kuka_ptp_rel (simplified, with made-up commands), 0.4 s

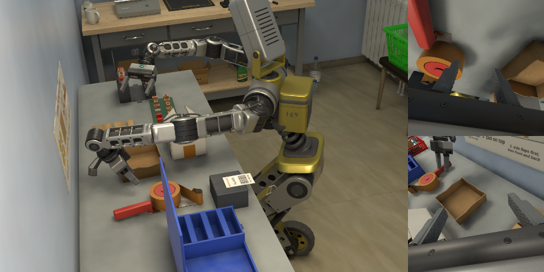R joints 100 12 -89 56 -36 55 124, 571 98 229, 5 88 -47, 100 -6 0, 104. L joints 111 53 -129 44 -53 111 27, 428 477 91, -37 -32 -87, 65 -76 0, 56. Torso joints 280. Base. Camera -280 1724 1096, 28 -81 -52, -95 -30 -6

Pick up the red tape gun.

L: PTP_REL {A1 4.79, A2 9.02, A3 -1.91, A4 0.39, A5 -7.79, A6 2.07, A7 -8.25}
